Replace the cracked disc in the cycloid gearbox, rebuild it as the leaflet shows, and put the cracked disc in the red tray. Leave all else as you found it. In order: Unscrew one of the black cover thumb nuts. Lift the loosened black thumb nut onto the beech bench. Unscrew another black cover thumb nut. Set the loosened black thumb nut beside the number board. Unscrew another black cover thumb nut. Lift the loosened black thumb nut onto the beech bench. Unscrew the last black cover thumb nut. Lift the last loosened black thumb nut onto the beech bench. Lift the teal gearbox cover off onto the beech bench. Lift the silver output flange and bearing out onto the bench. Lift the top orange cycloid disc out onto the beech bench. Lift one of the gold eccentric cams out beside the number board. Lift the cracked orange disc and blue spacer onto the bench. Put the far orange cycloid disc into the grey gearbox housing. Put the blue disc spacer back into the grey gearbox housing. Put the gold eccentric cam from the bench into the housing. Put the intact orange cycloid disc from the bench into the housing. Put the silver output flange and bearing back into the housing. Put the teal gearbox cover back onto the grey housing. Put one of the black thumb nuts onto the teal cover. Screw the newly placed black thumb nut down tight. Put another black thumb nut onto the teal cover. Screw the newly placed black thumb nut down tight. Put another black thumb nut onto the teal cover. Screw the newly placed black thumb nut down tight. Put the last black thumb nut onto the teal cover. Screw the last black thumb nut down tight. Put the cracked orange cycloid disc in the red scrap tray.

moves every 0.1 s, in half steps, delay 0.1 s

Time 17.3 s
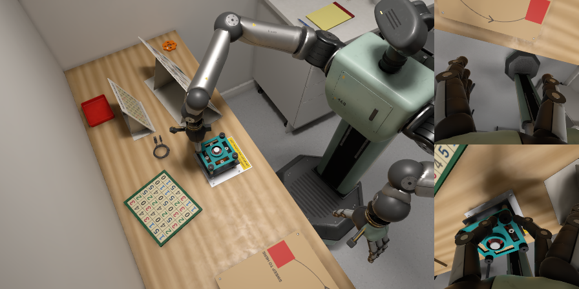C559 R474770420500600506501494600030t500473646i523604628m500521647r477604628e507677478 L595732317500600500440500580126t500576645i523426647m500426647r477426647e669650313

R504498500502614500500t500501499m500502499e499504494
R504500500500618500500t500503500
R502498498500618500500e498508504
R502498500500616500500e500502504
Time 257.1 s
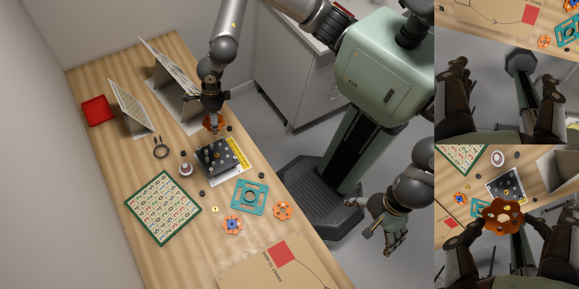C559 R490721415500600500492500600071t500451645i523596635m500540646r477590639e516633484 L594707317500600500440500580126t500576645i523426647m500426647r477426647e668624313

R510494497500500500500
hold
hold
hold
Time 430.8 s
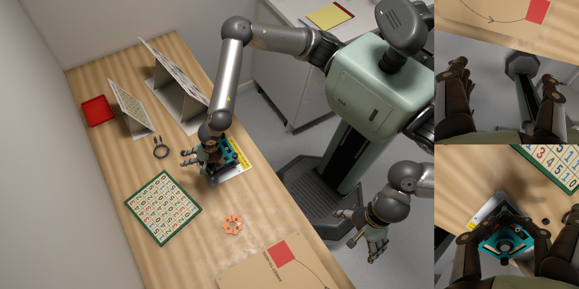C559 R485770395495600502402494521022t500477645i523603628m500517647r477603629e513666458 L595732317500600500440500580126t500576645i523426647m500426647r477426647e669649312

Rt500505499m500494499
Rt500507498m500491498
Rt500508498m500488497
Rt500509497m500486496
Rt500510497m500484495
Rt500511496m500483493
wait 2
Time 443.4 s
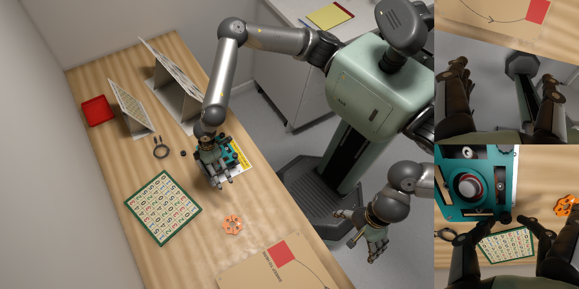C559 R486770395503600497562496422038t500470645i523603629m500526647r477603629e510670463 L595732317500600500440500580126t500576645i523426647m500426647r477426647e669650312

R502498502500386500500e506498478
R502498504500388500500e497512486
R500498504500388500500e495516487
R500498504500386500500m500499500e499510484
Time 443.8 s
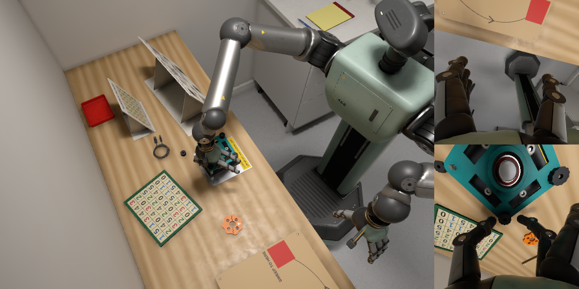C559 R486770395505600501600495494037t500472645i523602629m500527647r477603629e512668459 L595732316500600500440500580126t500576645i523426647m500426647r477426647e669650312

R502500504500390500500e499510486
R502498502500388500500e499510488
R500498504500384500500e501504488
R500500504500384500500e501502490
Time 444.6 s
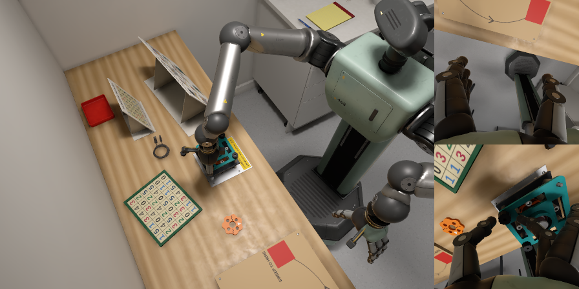C559 R486770396499600506491494599036t500472645i523602629m500526647r477603629e512669457 L595732317500600500440500580126t500576645i523426647m500426647r477426647e669650312

R500502502500382500500e495506506
R500502500500382500500
R500504500500386498500
R502502500500416500500
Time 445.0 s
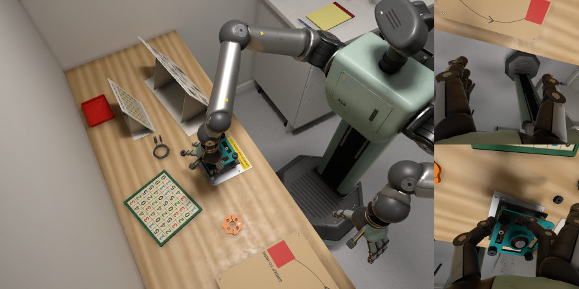C559 R485770396495600504417493556036t500472645i523602629m500526647r477603629e512669458 L595732317500600500440500580126t500576645i523426647m500426647r477426647e669649312

R502498500498462500500
R502498502
hold
hold
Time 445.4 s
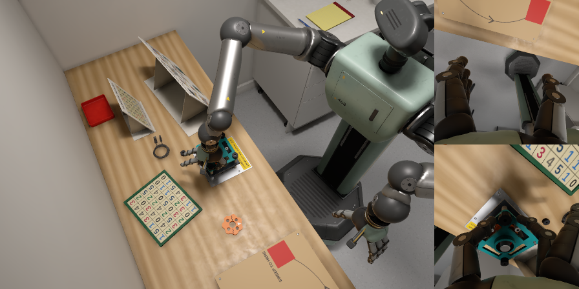C559 R485771395494600502402494521036t500472645i523602629m500526647r477603629e512667459 L595732317500600500440500580126t500576645i523426647m500426647r477426647e669649312

hold
Rt500507500i500501499m500487500
hold
hold
hold
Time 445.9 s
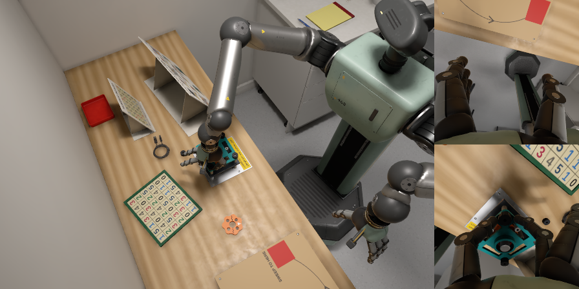C559 R485771396494600502402494521024t500476645i523603629m500518647r477603629e512667459 L595732317500600500440500580126t500576645i523426647m500426647r477426647e669649312

Rt500505499m500494498
Rt500506499m500491498
Rt500508498m500489496
Rt500509498m500487495
Rt500510497m500485494
Rt500511497m500483493
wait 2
R502500502500550500500
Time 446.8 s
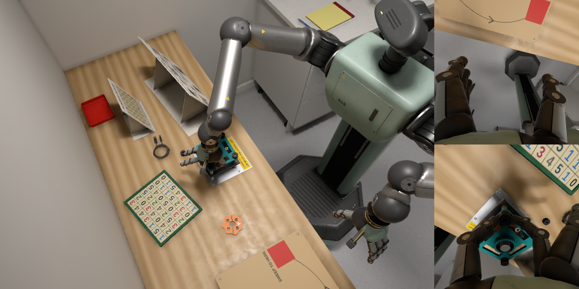C559 R485771396495600502402494521019t500478645i523603628m500515647r477603629e512667459 L595732317500600500440500580126t500576645i523426647m500426647r477426647e669649312

R502500504500598500500
R502500504500616500500
R502500504502618500500t500501499m500496499
R502498504502616500500t500502498m500495498
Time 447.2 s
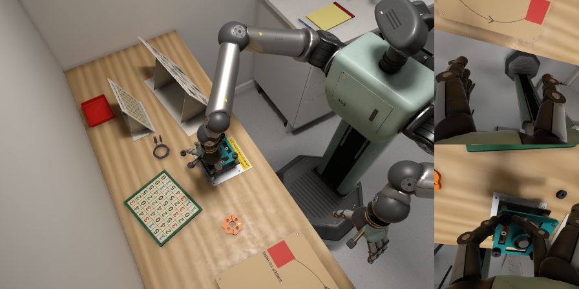C559 R486771396497600505438494578019t500478646i523603628m500515647r477603629e511671459 L595732317500600500440500580126t500576645i523426647m500426647r477426647e669649312

R502500504500618502500t500503498m500493497
R502500502500620502500t500506497m500491496e499512494
R502498502500618500500t500508498m500490496e501504492
R502498502500618500500t500510498m500489496e503496494
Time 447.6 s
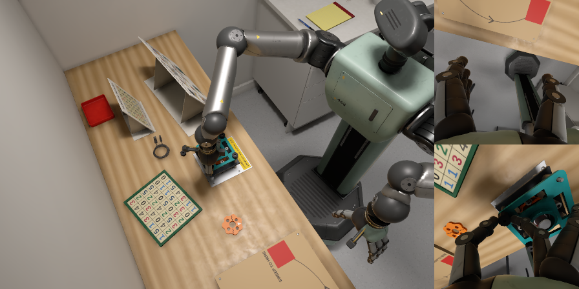C559 R486771396501600506520494598020t500476645i523603628m500514647r477603629e509676459 L595732317500600500440500580126t500576645i523426647m500426647r477426647e669650312

R502498502500620500500
R502498502500618500500e498504504
R500498502500616500500
R500498502500616500500
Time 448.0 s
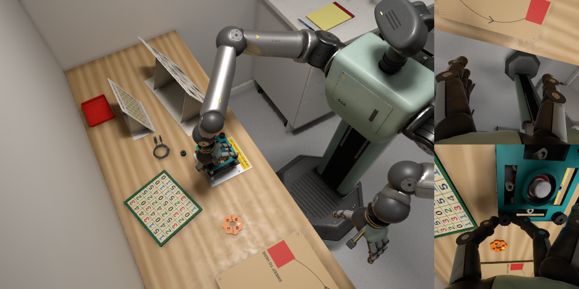C559 R486771395504600503589495546020t500478645i523603628m500515647r477603629e509676460 L595732316500600500440500580126t500576645i523426647m500426647r477426647e669650312

R500498502500618500500t500502500m500496499e495512512
R500498502500618500500t500503499m500494498e497504510
R502498502500616500500m500492497
R500498502500616500500t500505498m500488496e493518511
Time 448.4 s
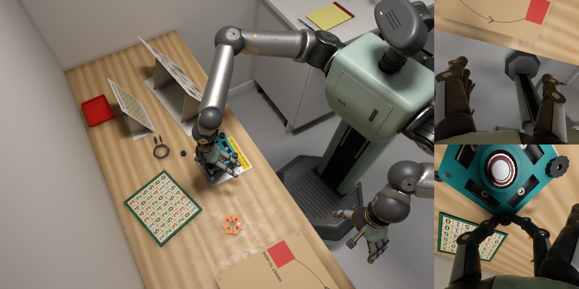C559 R486771395504600499592496461021t500478645i523603628m500516648r477603629e507679463 L595732316500600500440500580126t500576645i523426647m500426647r477426647e669650312

R500498504500614500500m500486495e499500508
R500498504500612500500t500506498m500484494
R500498504500610500500e498506504
R500498504500610500500e500498498
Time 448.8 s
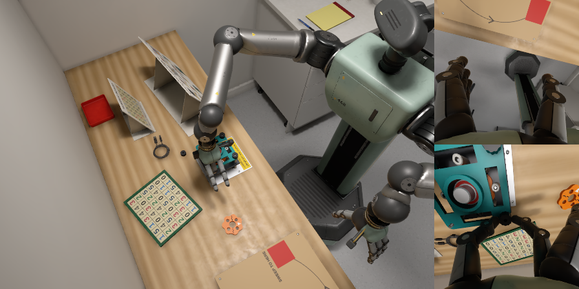C559 R486771395501600496531496405020t500478645i523603628m500516647r477603629e506681466 L595732316500600500440500580126t500576645i523426647m500426647r477426647e669650312

R500498504500614500500e500498496
R500498504500614500500e503494492
R500498504500616500500e505488488
R500498504500618500500t500501500m500496499e503492486
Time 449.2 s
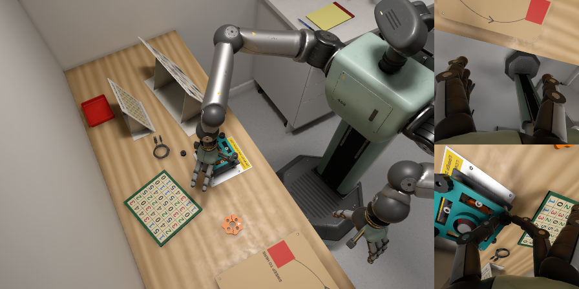C559 R485771395497600496450495414020t500478645i523603628m500515647r477603629e507680467 L595732317500600500440500580126t500576645i523426647m500426647r477426647e669650312

R502498504500618500500t500503500m500494498
R502498504500584502500m500492497
R502500504500534500500t500506499m500490496
R502498502500506500500t500507498m500488495
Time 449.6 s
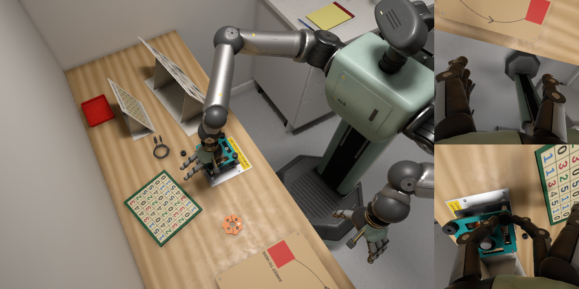C559 R485771395494600499406494467021t500477646i523603628m500515647r477603629e507680465 L595732317500600500440500580126t500576645i523426647m500426647r477426647e669649312

Rt500509497m500486494
Rt500501499m500498499
Rm500499500
Rt500499500m500500501
R502498502500466500500m500499500
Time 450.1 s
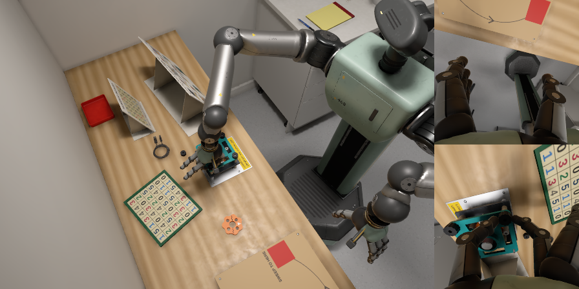C559 R485771395495600499406495467022t500477645i523603628m500516647r477603629e507681465 L595732317500600500440500580126t500576645i523426647m500426647r477426647e669649312

R502496502500418500500t500499500m500500499e504486498
R502494500500390500500t500499500m500501499
R504492500500386500500t500497500m500502499e506480497
R504494500500384500500t500495500m500506499e509476495
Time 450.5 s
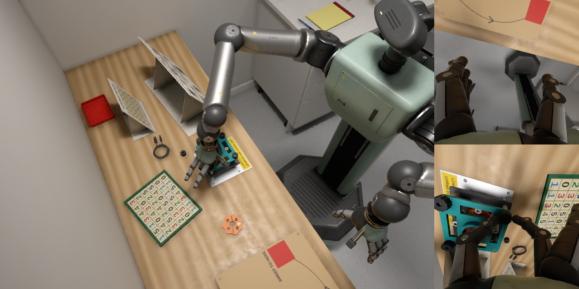C559 R485770395496600497442495419024t500476645i523603628m500518647r477603629e507678466 L595732317500600500440500580126t500576645i523426647m500426647r477426647e669650312

R504496500500384500500t500493500m500511499
R502496500500382500500t500496500i500499501m500508500
R502498500500384500500t500499499m500504500e510478483
R504498502500384500500t500502499
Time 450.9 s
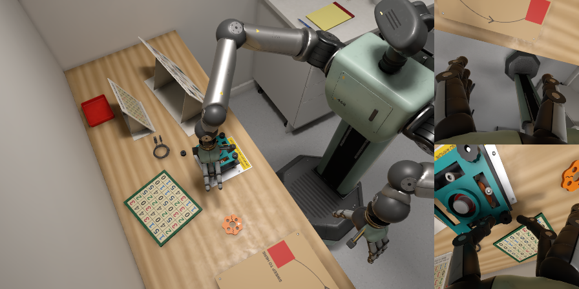C559 R486770395501600496524496403038t500470646i523603629m500526647r477603629e509674465 L595732317500600500440500580126t500576645i523426647m500426647r477426647e669650312

R504498504500384500500
R504500504500386498500t500501500
R502498502500390498500e504500480
R502498502500388500500e499510484
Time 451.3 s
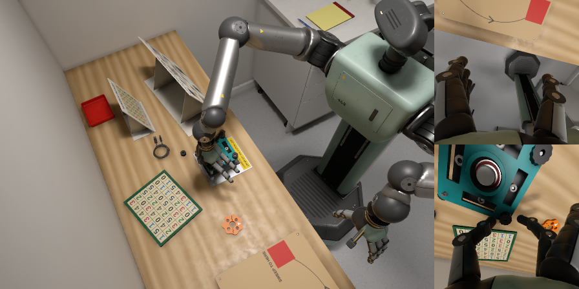C559 R486770395504600499589496454037t500472645i523603629m500526647r477603629e511669461 L595732317500600500440500580126t500576645i523426647m500426647r477426647e669650312

R502500504500384500500e499512484
R502500504500384500500e499510484
R502498504498384500500e499508486
R502498504500384500500
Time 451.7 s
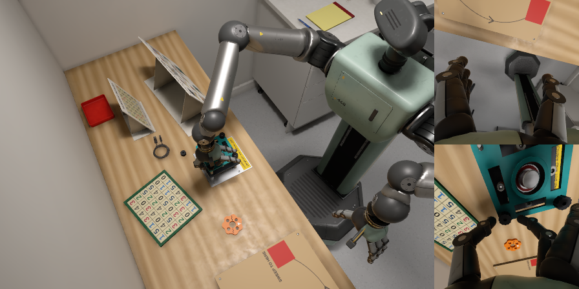C559 R486770396504600503593495537037t500472645i523603629m500526647r477603629e511670459 L595732317500600500440500580126t500576645i523426647m500426647r477426647e669650312

R502498502500384500500e503502484
R500498502500382500500
R500500504500384500500e501502492
R500498502500386500500e498504498
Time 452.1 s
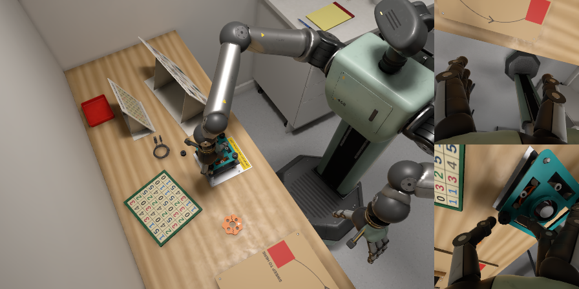C559 R486770396501600506532494595037t500472645i523603629m500526647r477603629e512670457 L595732317500600500440500580126t500576645i523426647m500426647r477426647e669650312

R500500502500384500500
R498500502500384500500e498504502
R500500502500382500500
R502504502500382500500e495508510
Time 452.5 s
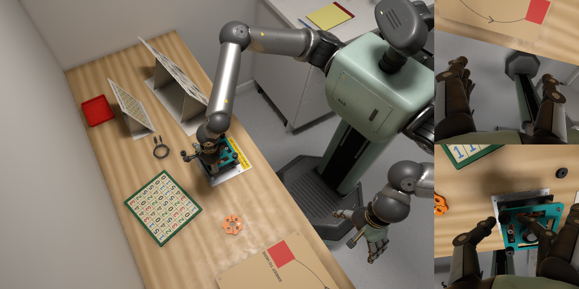C559 R485770396497600506448493585037t500472645i523602629m500526647r477603629e512669457 L595732317500600500440500580126t500576645i523426647m500426647r477426647e669649312

R500504500498384500500
R500504502500416498500
R500498502500460500500
hold
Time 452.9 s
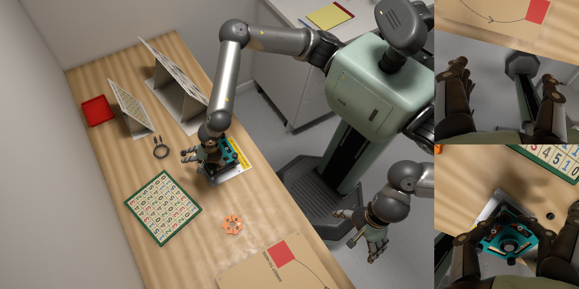C559 R485771396495600503405494531037t500472645i523602629m500526647r477603629e511669459 L595732317500600500440500580126t500576645i523426647m500426647r477426647e669650312

hold
Rt500502500i500501499m500498500
Rt500507500m500488500
Rm500488500
Rm500489500
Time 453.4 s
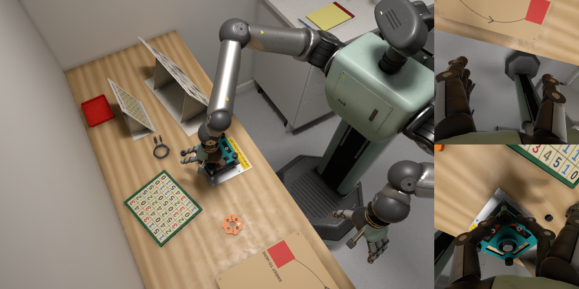C559 R485771396494600503405494530029t500475645i523603629m500521647r477603629e512669459 L595732317500600500440500580126t500576645i523426647m500426647r477426647e669650312

Rt500505500
Rt500507499m500495499
Rt500508499m500493499
Rt500510498m500490498
Rt500510497m500488496
Rt500511496m500486495
Rt500511495m500484493
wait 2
R502500500500548500500
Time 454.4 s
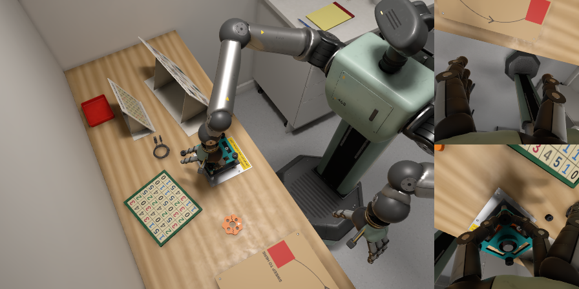C559 R485771396494600503405494530019t500478645i523603628m500514647r477603629e512669459 L595732317500600500440500580126t500576645i523426647m500426647r477426647e669650312

R502498502500596500500
R502498502500616500500
R502498502500616500500t500502500m500497499
R502500502500616500500t500503500m500496498
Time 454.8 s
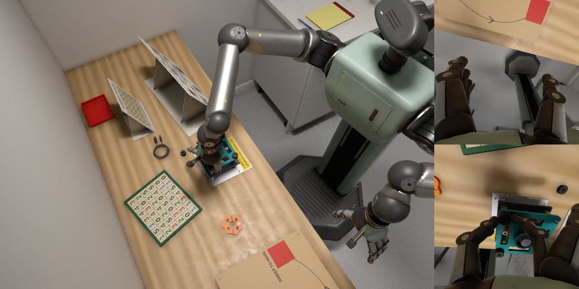C559 R486771396497600505444494583019t500478645i523603628m500515647r477603629e510673459 L595732317500600500440500580126t500576645i523426647m500426647r477426647e669650312

R500500504500618500500t500504500m500494497e497514494
R502500504500616500500t500506499m500492496e501504494
R504498502500616500500t500508498m500490496e501502494
R502498502500616500500t500510497m500489496e498506498
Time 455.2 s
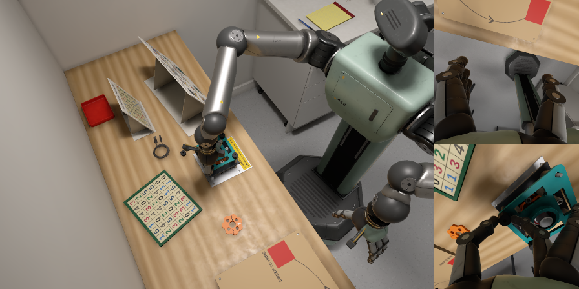C559 R486771396501600506527494596020t500477646i523603628m500515646r477603629e509676458 L595732317500600500440500580126t500576645i523426647m500426647r477426647e669650312

R502498502500618500500e498506500
R502498502500618500500e496510504
R502498502502614500500t500501499m500497500e495510508
R502498502500614500500t500502499m500495500e495508508
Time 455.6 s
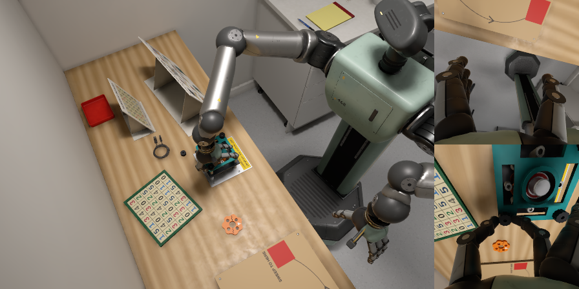C559 R486771395504600503591495542020t500478645i523603628m500515647r477603629e509677460 L595732316500600500440500580126t500576645i523426647m500426647r477426647e669650312

R502498502500618500500t500503498m500493499
R502498500500618500500t500505498m500490498e495512512
R500500500500614500500t500506498m500488496e499500508
R500498500500616500500t500507497m500486494
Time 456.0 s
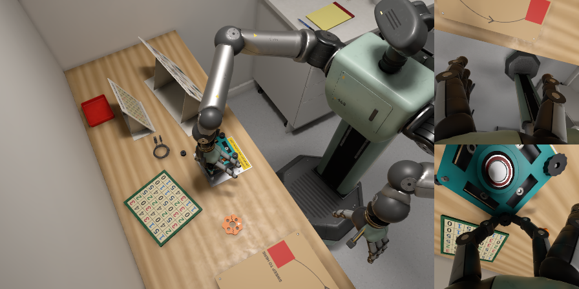C559 R486771395504600499590495458020t500478645i523603628m500515648r477603629e507679463 L595732317500600500440500580126t500576645i523426647m500426647r477426647e669650312

R500498502500618500500e495514510
R498500502500618500500e497506506
R498498502500616500500t500502500m500497498
R498498504500614500500t500503501m500496497e500498498
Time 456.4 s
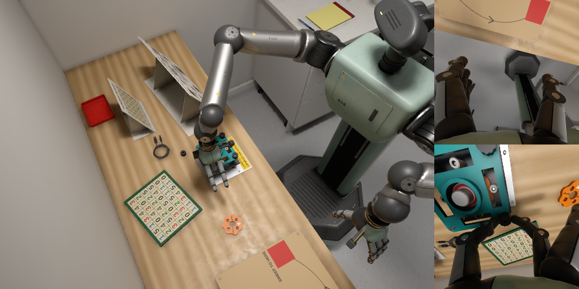C559 R486771395501600496526495403020t500478644i523603628m500515647r477603629e507680466 L595732317500600500440500580126t500576645i523426647m500426647r477426647e669650312

R498498504500616500500t500505501m500494496
R498498504502616502500t500506501m500490496e503492490
R502500504500618500500t500507500m500488496e503492486
R502500502500618500500t500507499m500485496e505490484
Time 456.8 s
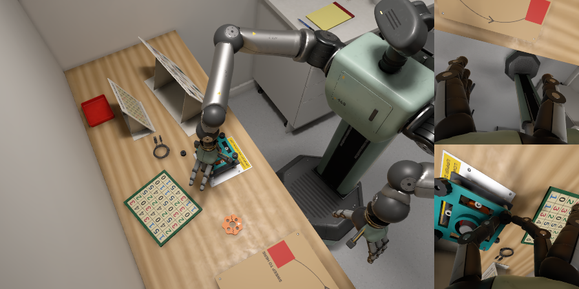C559 R485771395496600497443495418020t500478646i523603628m500516646r477603629e507680466 L594732317500600500440500580126t500576645i523426647m500426647r477426647e669650312

R504500500500608500500t500501498m500497501
R504500498500568500500t500501496m500495500
R504500496498524500500t500501494m500494499
Rt500504494m500491498
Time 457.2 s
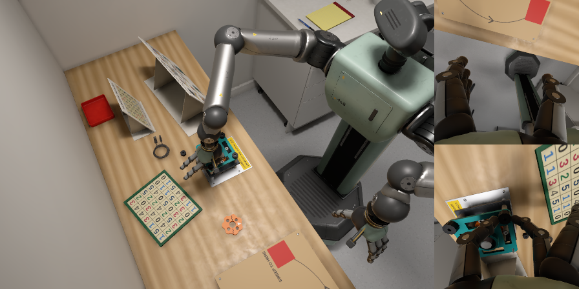C559 R485771395495600499406495467021t500477645i523603628m500515648r477603629e507679465 L594732317500600500440500580126t500576645i523426647m500426647r477426647e669650312

Rt500506495m500490497
Rt500505498m500492497
Rt500501501m500498499
Rt500499502m500501500
Rt500499501
Rt500498501m500501500
Rm500501500
R502496502t500496500m500503499
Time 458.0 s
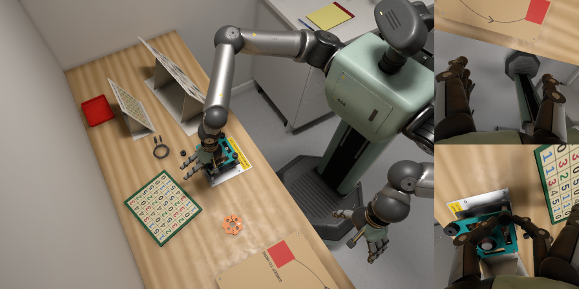C559 R485771395495600499406495467023t500476643i523603628m500517648r477603629e507680465 L595732317500600500440500580126t500576645i523426647m500426647r477426647e669650312

R502480502502492500500t500493501m500508499
R500464504502480500500m500509499e509474495
R498458504502450500500i500499501e513462495
R497460506504420500500t500498501e519448490
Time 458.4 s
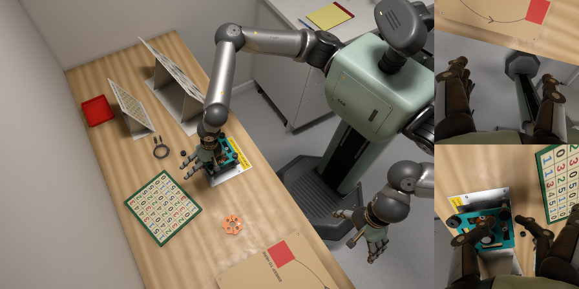C559 R485767395495600499410495456036t500470644i523603628m500524647r477603629e508677465 L595732317500600500440500580126t500576645i523426647m500426647r477426647e669650312

R495466510504408498500t500500501e519452490
R489468513504406498500t500501500e517462494
R482474518504406498500t500503500e508480499
R480478524504404498500t500503500
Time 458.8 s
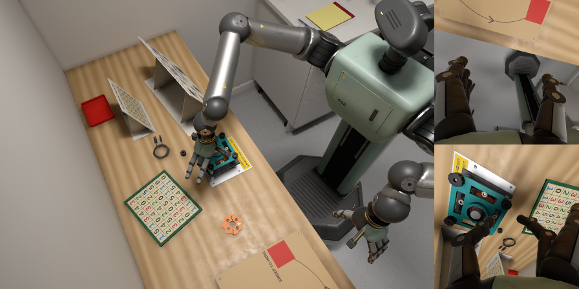C559 R483759397496600500457498410039t500469645i523603629m500526647r477603629e511667464 L595732317500600500440500580126t500576645i523426647m500426647r477426647e669650312

R477486528504404498500
R477492526502406498500
R477496526502406496500
R477500528502406496500e498504498
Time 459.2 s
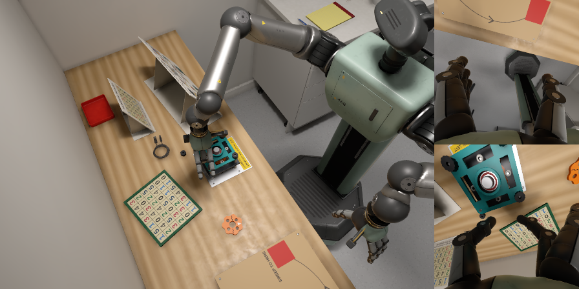C559 R478757403498600501527501404037t500472645i523603629m500526647r477603629e513664466 L595732317500600500440500580126t500576645i523426647m500426647r477426647e669649312

R475504526502406498500e496510500
R475508528502404498500e494514499
R475508528500404496500e496508498
R477510526500406496500e494512497
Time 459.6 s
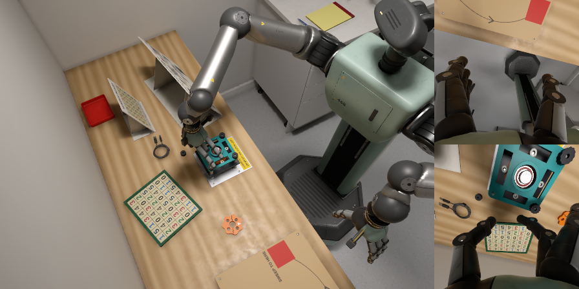C559 R473758408500600502583501444037t500472645i523603629m500526647r477603629e512664467 L595732317500600500440500580126t500576645i523426647m500426647r477426647e669650312

R479512526500404496500e494514497
R479516526500404496500e492518497
R480518524498406496500e492520497
R480518522498408496500e493518493
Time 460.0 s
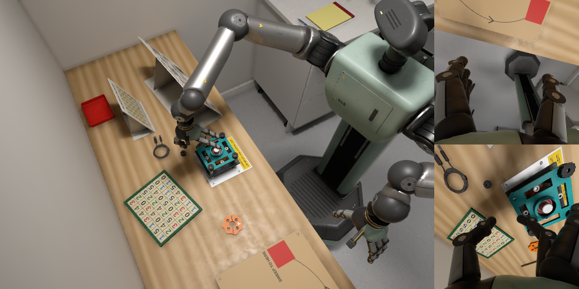C559 R467761414502600504599497511037t500472645i523603629m500526647r477603629e511667468 L595732317500600500440500580126t500576645i523426647m500426647r477426647e669650312

R480522524498412496500e490524495
R475528526498426496500e490526497
R469548535498454498500e484544502
R462566541e481556506
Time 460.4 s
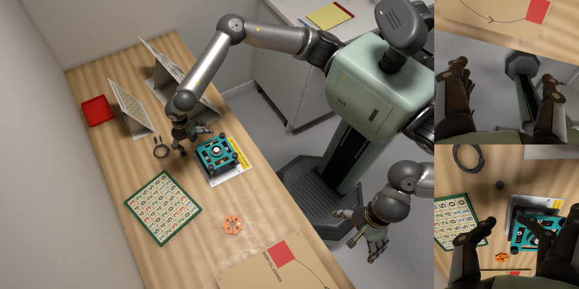C559 R462767419504600504576494565037t500472645i523603629m500526647r477603629e509671468 L595732317500600500440500580126t500576645i523426647m500426647r477426647e669650312

R466582539e480570502
R475584528e484566499
R489572515e488558495
R497550506e492544495
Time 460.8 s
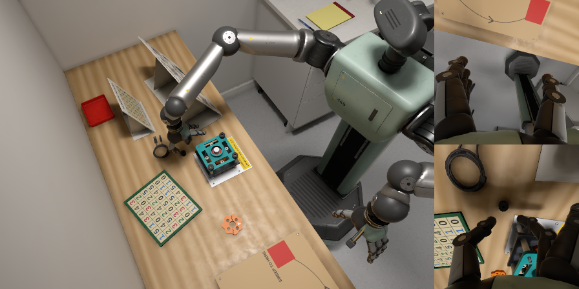C559 R455785426504600504574494567037t500472645i523602629m500526647r477603629e505684470 L594732317500600500440500580126t500576645i523426647m500426647r477426647e669650312

R504522502
hold
hold
hold
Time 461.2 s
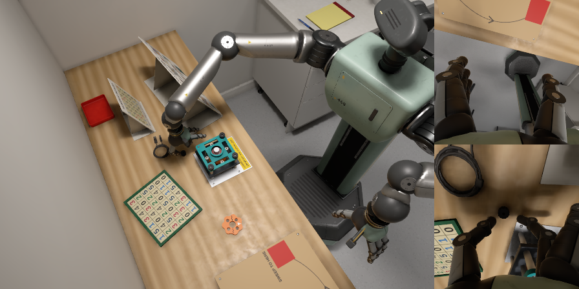C559 R455790426504600504574494567037t500472645i523602629m500526647r477603629e504690470 L595732317500600500440500580126t500576645i523426647m500426647r477426647e669649312

R498508500
R496520500
R498528502
R502526502
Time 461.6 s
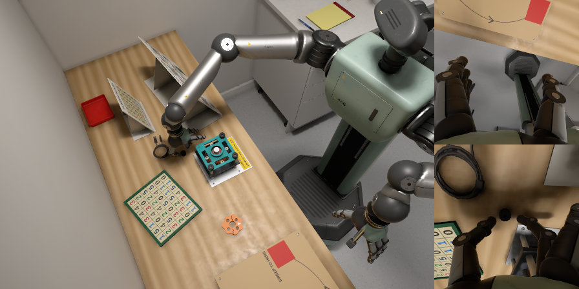C559 R455793426504600504574494567037t500472645i523602629m500526647r477603629e504691469 L595732317500600500440500580126t500576645i523426647m500426647r477426647e669649312

R504516502
R504504500
R502498500
hold
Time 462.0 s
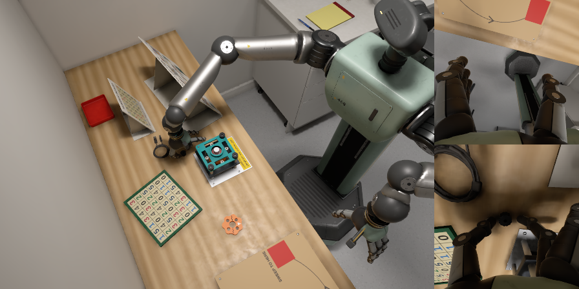C559 R455796426504600504574494567037t500472645i523602629m500526647r477603629e504693469 L595732317500600500440500580126t500576645i523426647m500426647r477426647e669649312

Rt500507500i500501499m500495500
Rm500497501
Rt500507500m500497501
Rt500507500m500496501
Rt500503500m500495500
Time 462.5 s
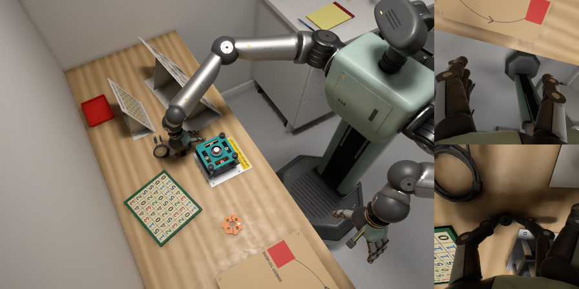C559 R454796426504600504574494567028t500478645i523603628m500523647r477603629e504693468 L595732317500600500440500580126t500576645i523426647m500426647r477426647e669649312

Rt500501500m500495500
Rt500498500m500494499
Rt500497500m500494499
Rt500496500
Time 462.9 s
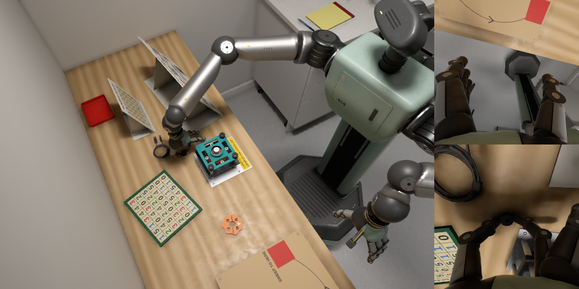C559 R455796426504600504574494567022t500480645i523603628m500519648r477603629e504693468 L595732317500600500440500580126t500576645i523426647m500426647r477426647e669649312

hold
Rt500499499
Rt500502499m500497499
Rt500505499
